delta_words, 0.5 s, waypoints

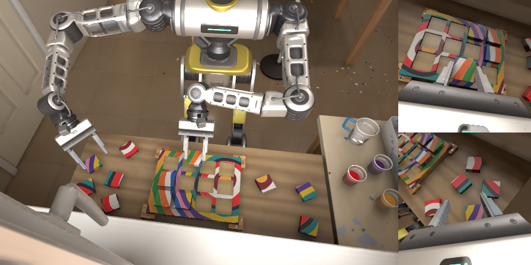R -356 771 401, 46 74 -49, -72 -1 -69, 70. L -25 774 407, -7 74 -67, -99 0 11, 49. Base. Camera 1643, -1 84 54, 100 2 0

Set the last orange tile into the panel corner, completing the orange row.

R left 34 down 17 away 15 cw 5 L left 85 down 9 away 2 cw 1 close 10 B499500500
